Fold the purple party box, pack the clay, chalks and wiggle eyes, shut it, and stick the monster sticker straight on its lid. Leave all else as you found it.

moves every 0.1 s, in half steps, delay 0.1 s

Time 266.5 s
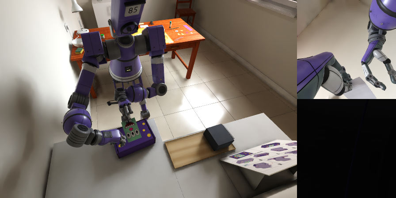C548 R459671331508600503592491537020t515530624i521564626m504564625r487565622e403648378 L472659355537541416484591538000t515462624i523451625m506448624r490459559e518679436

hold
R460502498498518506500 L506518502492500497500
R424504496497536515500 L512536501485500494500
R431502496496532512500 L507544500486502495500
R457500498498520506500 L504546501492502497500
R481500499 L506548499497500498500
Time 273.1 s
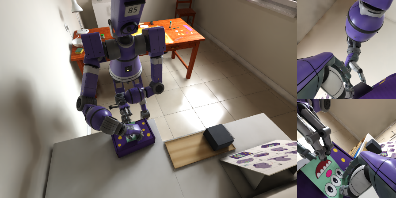C548 R478688346501600493591502541020t515529624i521565625m504564625r487565622e408660385 L468682368540537416484593534024t515475624i524436625m506436625r490460566e514685447

Lt501496499
hold
R497504498
R497494498
R498484499497502500500 L496498502500500500500
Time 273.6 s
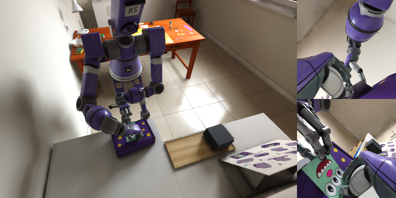C548 R478688346500600493591503540021t515529624i521567626m504564625r487565622e407660385 L468682368540538416484593534021t515472624i524436625m506436625r490460566e514685447

R499478502i500499500 L497500500t500499500
R499484502i500496499 L500500493t500500501
R500494500i500495499 L503500485t500501501
R501496498 L506500482
L505500484t501501500
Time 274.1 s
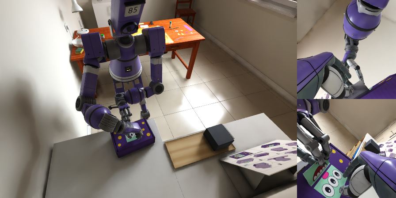C548 R478684346500600492592503540021t515529624i521566626m504564625r487565622e407659384 L468682366540537416484593534020t515470624i524436625m506436625r490460566e514685446

L503502490t501503500
hold
Lt501505501
Lt501505501
R496500499 Lt501505501
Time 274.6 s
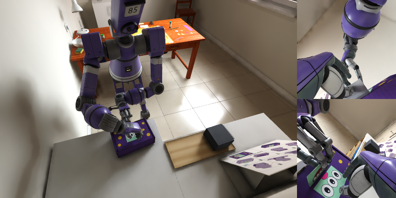C548 R478684346500600492592503540020t515529625i521565626m504564625r487565622e407659384 L468681364540538416484593534020t515470624i524436625m506436625r490460566e514684445

R479502495 L501504498506502502500t501506501
R461502489 L503504500509504504500
R452502484 L503506500511504505500
R452504484 L504506498511502505500t501507502
R455506487502498501500 L505506496514502505500
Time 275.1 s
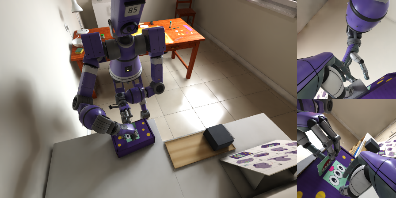C548 R469684344500600492592503540020t515529625i521565626m504564625r487565622e402659385 L469682365537545418482590541022t515473624i524436625m506436625r490460566e515685446

R457506488 L504504498514502505500t500498500
R463508490 L501504498514500505500t499494499
R469510492 L501504498512500507500
R482510494 L501502498511500505500
R492512497 L501504498509500504500
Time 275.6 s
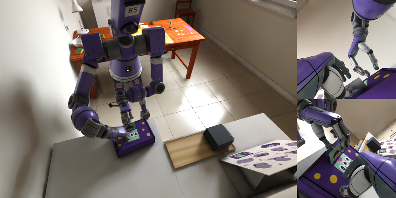C548 R459686341500600493591503540020t515529625i521565626m504564625r487565622e396658386 L469684364533556424477583551021t515472625i524436625m506436625r490460566e515685448

R498512499 L501502498509500504500t500499500e501498496
R500512500 L501502498508500503500
R500508500
hold
hold
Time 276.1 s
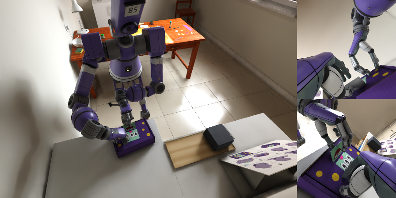C548 R459688341500600493591503540020t515529625i521564626m504564625r487565622e396658387 L469685364532561428475579556020t515471624i524436625m506436625r490460566e515685447

R494500498 Lt500495500i500505500m500505500
R489494495 L497502500
R486490492i500500499 Lt500495500i500505500m500505500
R483490493 L498502503t500495500i500506500m500505500
R480496493 Lt500495500i500505500m500505500
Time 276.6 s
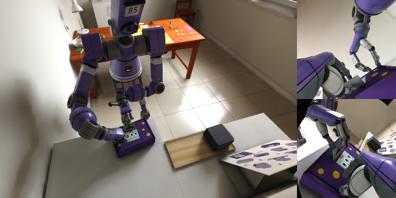C548 R457687340500600493591503540020t515529625i521564626m504564625r487565622e395658386 L469685364532561428475579556011t515466625i524440626m506441625r490460566e515685447

R480500490 L499502502t500495500i500506500m500505500
R482502491i500500501 L499502502t500495500i500506500m500505500
R485504494 L499502502t500495500m500504500
R491508496 L499502502t500497499i499502499m500502499
R495508496 Lt500494497i498503498m500502498r500500497
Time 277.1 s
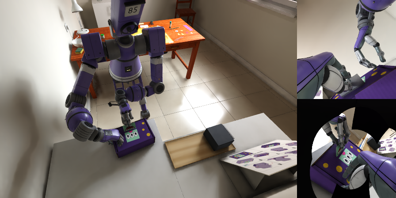C548 R451687338500600493591503540020t515529625i521565626m504564625r487565622e393656387 L469685365532561428475579556000t515461625i525447626m506447626r490460566e515685448

R497508498 Li499502498
R496508499 L500500500t501492498i500504499m500505499r500500497
R497508500 Lr500500497
Li499504499
Ri500499499 Lm500504498r500499497
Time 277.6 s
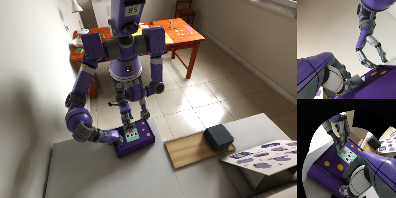C548 R451688337500600493591503541020t515529625i521565626m504564625r487565622e392657387 L469686365532561428475579556000t515460625i524448626m506448626r490460562e515685448

hold
R498506499i501499499
L501492498
Ri501498500 L502482497
L503478492
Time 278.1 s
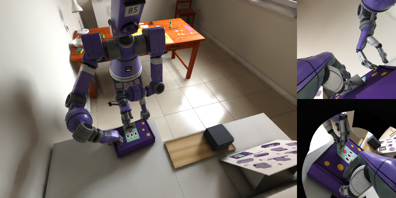C548 R451688337500600493591503540020t515529625i521565625m504564625r487565622e392657387 L469684365532561428475579556000t515460625i524449626m507448626r490459559e515685448

L503480492
L504480491
L505480489
Ri499499501 L505482489
L503482490
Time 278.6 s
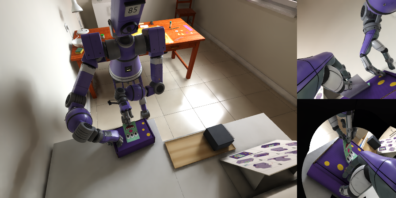C548 R451688337500600493591503540020t515529625i522564625m504564625r487565622e392657387 L470679363532561428475579556000t515460625i524449626m507448626r490459559e515684446

L503480490
L504482488e502492484
L503490492
Li500502499m499504498
Ri500500499
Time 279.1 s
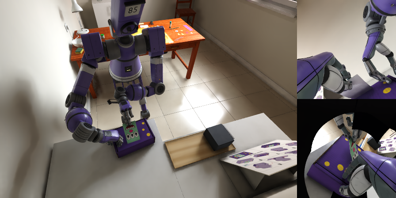C548 R451688337500600493591503541020t515529625i521564626m504564625r487565622e392657387 L471675360532561428475579556000t515460625i524449626m507448626r490459559e515683443

hold
L501498498500498500500
L501490496491494496500
L500484490483490493500
L503488485486492492500
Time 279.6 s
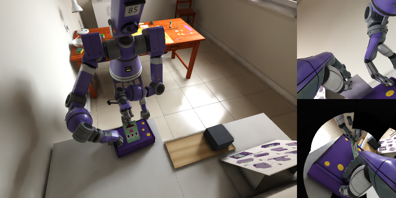C548 R451688337500600493591503541020t515529625i521564625m504564625r487565622e392657387 L471673360534559427475581553000t515460625i524448626m506448626r490459559e514683443

L505496484494496495500
L504510491502498501500
L501520498506498505500
Ri500499501 L496524505509500504500
L493526510508500503500t500492497
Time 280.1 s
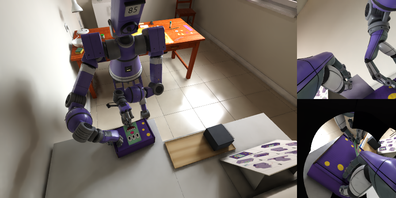C548 R451688337500600493591503541020t515529625i521564625m504564625r487565622e392657387 L472674358538556426474583550000t515460625i524448626m506448626r490459559e512682441

L495526511505500504500
L495528511505500504500
L496528509506500502500e501502506
L495526506504500501500
L498524503
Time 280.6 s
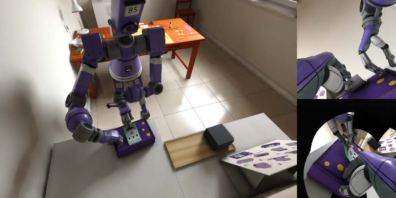C548 R451688337500600493591503541020t515529625i521564626m504564625r487565622e392657387 L470682361537561430472579554000t515460624i524448626m506448626r490459559e511684444

Ri500500499 L498520503502500501500
L499512502
hold
hold
hold
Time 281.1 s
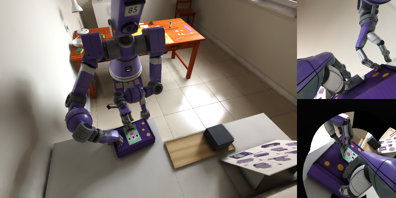C548 R451688337500600493591503541020t515529625i521564625m504564625r487565622e392657387 L470686361536562430472579555000t515460624i524448626m506448626r490459559e511684446

R517490507 L500502500500504500500
R535476516 L500502500500506500500
R557474524 L502500501500506500500
R569482531
R575494533
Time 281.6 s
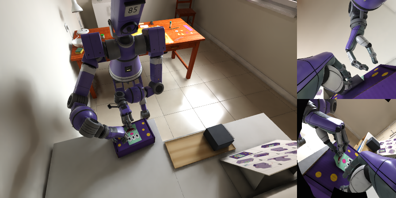C548 R460684341499600493591504540020t515529625i521564625m504564625r487565622e395657386 L470686361534562429474579556000t515460624i525448626m506448625r490459559e513684446

R572502530
R558510525
R543518519
R523522512
R511522505
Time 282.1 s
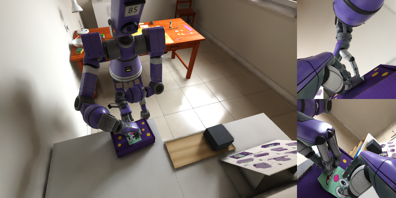C548 R476686348499600493591504540020t515529625i521564625m504564625r487565622e405660386 L470686361534562429474579556000t515460624i525448626m506448625r490459559e513684446

R502524501
R500524500i500501501
R497524500
hold
Ri500504501
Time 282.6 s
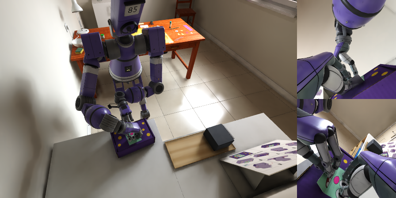C548 R477688349500600492591503540020t515528625i521562624m504564625r487565622e405661387 L470686361534562429474579556000t516460625i525448626m506448626r490459559e513684446

hold
Rt500502500i500505502 Lt499494498m500503498
Rt500502500 L501496498t500498500i500501500m500501500
Ri500505502 L502494497t500501500i500499500m500499500
Rt500503499i500506502 Lt500501500i500498500
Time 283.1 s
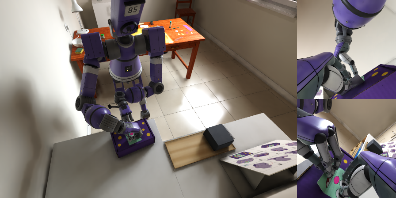C548 R477688349500600492591503540020t515528625i521562625m504564625r487565622e405661387 L470686361534562429474579556000t516461625i525448626m506448626r490459559e513684446

L501496496t500502500i500497500m500498500
Ri501507502 L501496496t500502499i500497500m500497500
Ri501508502 L501496496t499505499i500494500m500493500r500500501
L501496498t499507499i500493500m500492500r500501504
Ri501509503 L499494502t499506499i499495500m500494500r500501505
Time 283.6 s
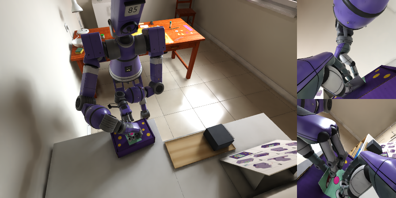C548 R477688349501600493591502540018t515530624i521561624m504564625r487565622e405661387 L470685361534562429474579556009t516467625i524443625m506443625r490459560e513684446

Ri500510503 L498494503r500501505
L496494505t498500499
Rt500500501i500511503 L496494505t498497499
Rt500499501i500512503 L495492506t498496499
L495492506t498495499
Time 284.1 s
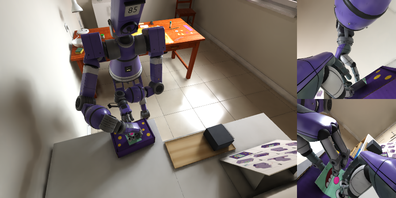C548 R477688349501600493591502541017t515531624i521561625m504564625r487565622e405661387 L470684361534561429474579556020t516473625i524439625m506438626r490460566e513684446

Rt500498500i501513503 L495492506t498494499
Rt500497500 Lt498493499
Ri501514503
Lt498493498
Ri500515502
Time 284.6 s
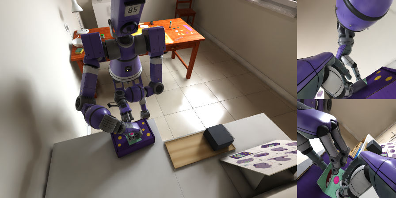C548 R477688349501600493591502541019t515529624i521562625m504564625r487565622e405661387 L470683362534561429474579555016t515470625i524439625m506438626r490460566e513684446

Rt500501500
Ri500516502 L498494503
Ri500515503 L496494505
L496492505t499495499
Ri501515503 L495492506
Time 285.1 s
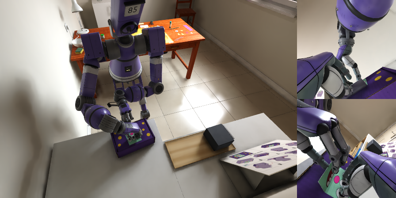C548 R476688349501600493591502541019t515530624i521563624m504564625r487565622e405661387 L470683362534562429474579556015t514469624i524439625m506438626r490460566e513684446

L495492506
L495492506
Ri500516503 L495490506
L496494505t501499500
L499498502t501502501
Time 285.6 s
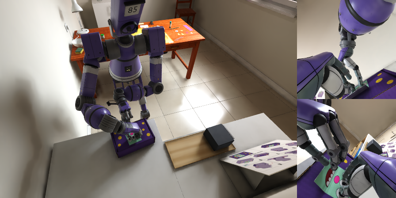C548 R476688349501600493591502540019t515530624i521563625m504564625r487565622e405661387 L469680364534561429474579555011t514464623i524439625m506438626r490460566e512684446

Rt501499501i501516504 L500498500t501503501
Ri501517504 L500498500
hold
hold
Rt500501499
Ri501519502
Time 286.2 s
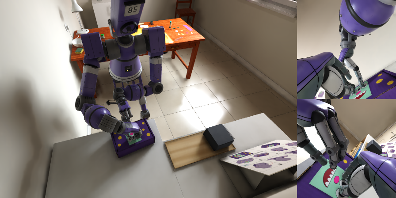C548 R476688349501600493591502541020t516529625i521563626m504564625r487565622e405661387 L468680364534561429474579556014t515467624i524439625m506438626r490460566e512685446

hold
L502502497
Ri501519502 L504502495
hold
Ri501519502
Ri501519502
Ri501520502
R501514498 L507494510t500505500i500495500m500495500
R503496492 L518484530498498499500t500511500i500489500m500490500e520504510
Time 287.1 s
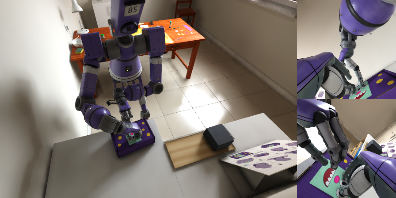C548 R476688349501600493591502541019t516530624i521564625m504564625r487565622e405661387 L469680364534561429474579556014t515467624i524439625m506438626r490460566e512684446

R508486486i501518503 L529480541497498498500t500516500i500484500m500485500
R509486477i500503501 L544482542494498498500t500518500i500483500m500483500
R507494478i499486499 L556486539494496498500t500518500i500482500m500482500
R505508486i499483498 L566492531495496496500t500513500e560496527
R502516491i499486498 L571494528494496495500e568492525
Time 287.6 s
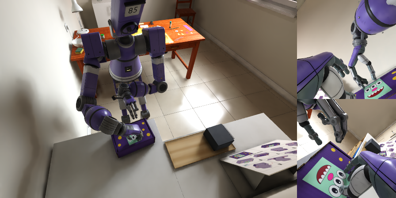C548 R478686345500600493591503541028t516530624i522581628m504564625r487565622e408659384 L477676373535559427474581553050t514485625i524421626m506421626r490460566e522686452

R501522496 L573492526491496496500e568490530
R500518500 L571492522492496497500e565486530
R497516498499500502500 L568494515495496496500m500499500e561482528
R493508500 L560496507495496496500e551482522
R488494503 L545498503e537486514
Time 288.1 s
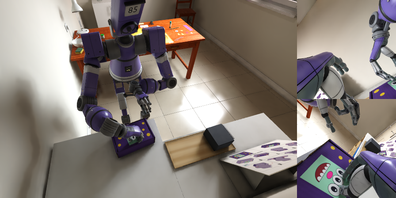C548 R479688344501600493591502541020t516530624i521564625m504564625r487565622e409659384 L498673381540552425475585546069t514495625i524411626m506411626r490460566e540682460

R479486512 L527498500498498499500
R473486520 L514498501498498499500
R475498524 L506500502
R481510516
R491516506
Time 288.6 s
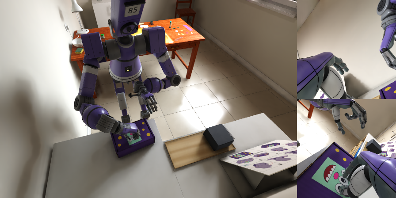C548 R473686347500600492591504541020t516530624i521564626m504564625r487565622e403660386 L505672381542550424476586544070t514496625i524411626m506411626r490460566e547680463

R496522502
R500518500
hold
R495506504
R492490511 L500500497
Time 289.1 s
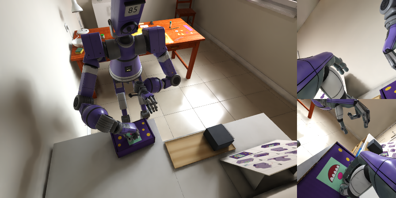C548 R473688348500600492591503541019t516530624i521563625m504564625r487565622e402661387 L506672381542550424476586544070t514496625i524411626m506411626r490460566e546680463

R487480525i501502500
R483480540
R481494546
R483508540i500499500
R488518526i500499500
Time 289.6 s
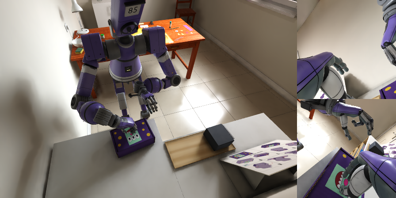C548 R469685356500600492591504541020t516530624i521565625m504564625r487565622e396663390 L505672381542550424476586544070t514496625i524411626m506411626r490460566e546680462

R493526512
R498524503
R500512500
R502502501i500501501
R503488502i500502501
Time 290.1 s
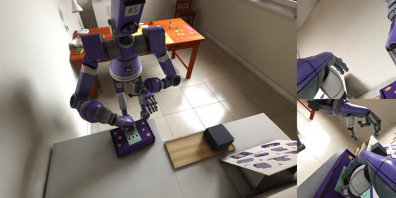C548 R467689360500600492591503541019t516530624i521563625m504564625r487565622e393665393 L506672381542550424476586544070t514496625i524411626m506411626r490460566e546680462

R512480507
R521484508
R521498508
R515510506
R508518503
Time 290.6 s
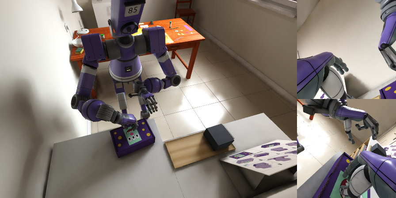C548 R471686362499600492591504541020t516530624i521565626m504564625r487565622e396664392 L505672381542550424476586544070t514496625i524411626m506411626r490460566e546680462

R502520501
R500516500
hold
hold
hold
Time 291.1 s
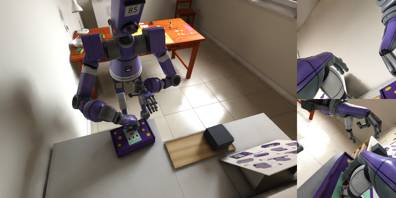C548 R472689362500600492591503541019t516530624i521563625m504564625r487565622e397666393 L505672381542550424475586544070t514496625i524411626m506411626r490460566e546680463

R496490499t499494500i500508500m500506500r500506500
R492468497t499488500i500516500m500512500r500510500
R484454491500502497500t500483500i500519500m500516500r500515500
R471456486502506494500t500485500i500514500m500515500r500512500
R452460474504512491500t500490500r500510499
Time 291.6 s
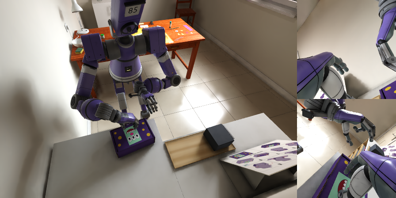C548 R469682361501600493592502540048t515517624i521580625m504578625r487577622e395664391 L506672381542550424475586544070t514496625i524411626m506411626r490460566e546680462

R432462465507518488500
R420466461509520484500
R416466458509520484500
R416468458509520484500
R416468458509520484500
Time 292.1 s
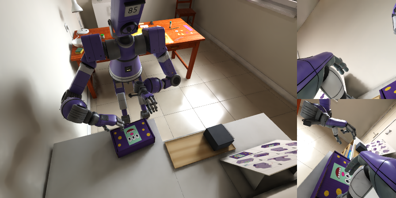C548 R450671351514599499596487523060t515509624i521584625m504584625r487584621e382659394 L505672381542550424476586544070t514496625i524411626m506411626r490460566e546680462

R415468457509520484500
R422470460508520486500
R451482476504512491500
hold
R500500500
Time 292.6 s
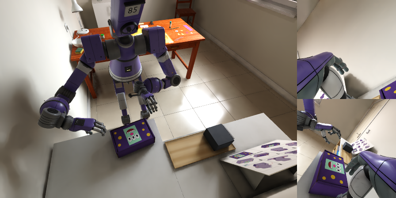C548 R432664342527596502596473507060t515509624i521584625m504584625r487584621e373655398 L505672381542550424476586544070t514496625i524411626m506411626r490460566e546680462

hold
L504496501
L520474503
L538450506
L547440507e543472502
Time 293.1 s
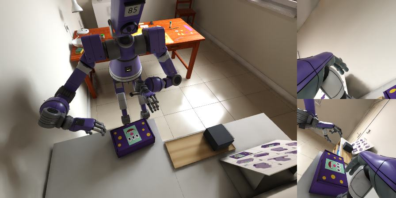C548 R432664342526597502596474507060t515509624i521584625m504584625r487584621e373655398 L509668381542550424476586544070t514496625i524411626m506411626r490460566e548679463

L546442509e544470500
L528464506
hold
L500498500498500499500
hold
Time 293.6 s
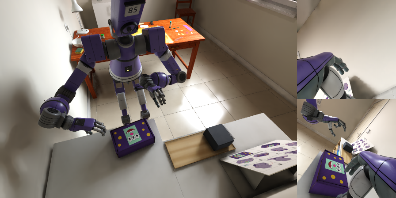C548 R432664342526597502596474507060t515509624i521584625m504584625r487584621e373655398 L516658383542551424476586544070t514495625i524411626m506411626r490460566e556674463

hold
hold
hold
hold
hold
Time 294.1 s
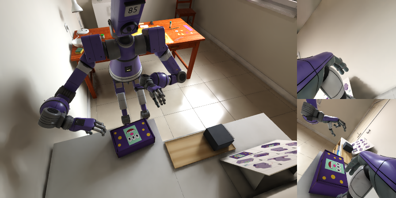C548 R432664342526597502596474507060t515509624i521584625m504584625r487584621e373655398 L516658383542550424476587544070t514495625i524411626m506411626r490460566e556674463

hold
hold
hold
